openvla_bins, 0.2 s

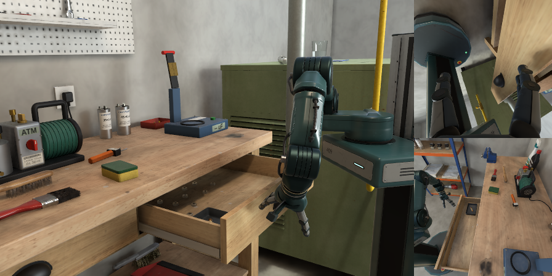R 197 202 914, 0 67 74, -76 -48 43, 106, tips 0 -63 123, 10 63 123, -10 63 123. Camera 1203, -2 -97 -22

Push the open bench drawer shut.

127 150 134 137 130 129 255 128 128 128 128 128 128 128 128 128
